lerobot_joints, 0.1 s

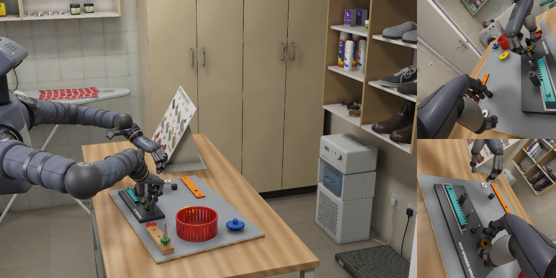R joints 88 45 -101 114 67 -45 27, 499 -78 49, 0 0 -100, 64 77 0, 16, tips 15 31 124, 24 61 126, 6 62 125, -10 43 56, -22 42 51. L joints 57 58 -64 115 65 -44 11, 536 143 78, 18 -18 -97, -69 68 -26, 45, tips 15 -17 124, 21 -77 126, 4 -77 125, -12 -78 122, -27 -80 109. Torso joints 675. Base. Camera 399 -1708 828, 18 93 -32, 98 -19 -1
{"right_j1.pos": 88.2, "right_j2.pos": 45.1, "right_j3.pos": -100.9, "right_j4.pos": 113.8, "right_j5.pos": 67.5, "right_j6.pos": -45.3, "right_j7.pos": 27.3, "right_grip.pos": 16, "right_thumb_x.pos": 15.3, "right_thumb_y.pos": 30.9, "right_thumb_z.pos": 124.3, "right_index_x.pos": 23.7, "right_index_y.pos": 61.5, "right_index_z.pos": 125.7, "right_middle_x.pos": 5.9, "right_middle_y.pos": 62.1, "right_middle_z.pos": 125.5, "right_ring_x.pos": -10.0, "right_ring_y.pos": 43.1, "right_ring_z.pos": 55.7, "right_little_x.pos": -21.9, "right_little_y.pos": 41.6, "right_little_z.pos": 50.7, "left_j1.pos": 57.3, "left_j2.pos": 57.7, "left_j3.pos": -64.0, "left_j4.pos": 114.9, "left_j5.pos": 64.9, "left_j6.pos": -43.6, "left_j7.pos": 11.4, "left_grip.pos": 47, "left_thumb_x.pos": 15.1, "left_thumb_y.pos": -16.8, "left_thumb_z.pos": 124.2, "left_index_x.pos": 20.9, "left_index_y.pos": -76.9, "left_index_z.pos": 125.5, "left_middle_x.pos": 4.2, "left_middle_y.pos": -76.6, "left_middle_z.pos": 125.4, "left_ring_x.pos": -12.4, "left_ring_y.pos": -77.7, "left_ring_z.pos": 121.7, "left_little_x.pos": -27.3, "left_little_y.pos": -79.6, "left_little_z.pos": 109.3, "t1.pos": 674.9, "forward.pos": 0.0, "left.pos": 0.0, "turn_left.pos": 0.0}

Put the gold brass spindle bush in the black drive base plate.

{"right_j1.pos": 87.7, "right_j2.pos": 45.9, "right_j3.pos": -100.8, "right_j4.pos": 114.4, "right_j5.pos": 66.5, "right_j6.pos": -44.2, "right_j7.pos": 27.6, "right_grip.pos": 1, "right_thumb_x.pos": 16.9, "right_thumb_y.pos": 45.7, "right_thumb_z.pos": 119.9, "right_index_x.pos": 22.2, "right_index_y.pos": 53.6, "right_index_z.pos": 123.4, "right_middle_x.pos": 5.5, "right_middle_y.pos": 55.5, "right_middle_z.pos": 122.7, "right_ring_x.pos": -10.1, "right_ring_y.pos": 43.3, "right_ring_z.pos": 55.6, "right_little_x.pos": -21.2, "right_little_y.pos": 40.8, "right_little_z.pos": 51.4, "left_j1.pos": 57.3, "left_j2.pos": 57.7, "left_j3.pos": -64.0, "left_j4.pos": 115.0, "left_j5.pos": 64.8, "left_j6.pos": -43.6, "left_j7.pos": 11.5, "left_grip.pos": 47, "left_thumb_x.pos": 15.3, "left_thumb_y.pos": -16.0, "left_thumb_z.pos": 124.3, "left_index_x.pos": 20.9, "left_index_y.pos": -77.1, "left_index_z.pos": 125.5, "left_middle_x.pos": 4.1, "left_middle_y.pos": -77.2, "left_middle_z.pos": 125.4, "left_ring_x.pos": -12.4, "left_ring_y.pos": -77.7, "left_ring_z.pos": 121.6, "left_little_x.pos": -27.3, "left_little_y.pos": -79.7, "left_little_z.pos": 109.3, "t1.pos": 674.9, "forward.pos": 0.0, "left.pos": 0.0, "turn_left.pos": 0.0}
